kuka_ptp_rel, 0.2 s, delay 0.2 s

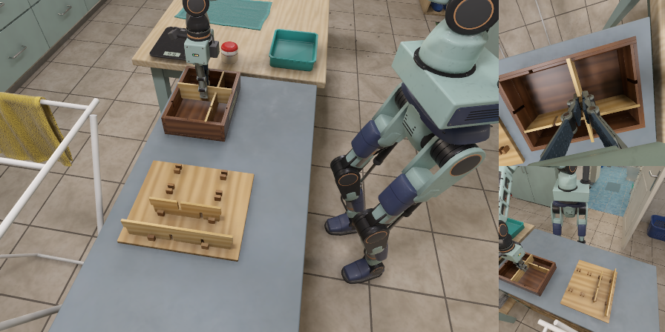R joints 35 68 33 63 -36 59 19, 635 -199 61, -1 1 -100, -33 -95 -1, 5. Torso joints 412. Base. Camera 663 674 720, -13 -64 -76, -98 17 2

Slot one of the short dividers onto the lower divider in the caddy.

PTP_REL {A1 -0.11, A2 0.61, A3 -0.19, A4 -0.45, A5 -0.06, A6 -0.23, A7 -0.16}
GRIP(0.0)
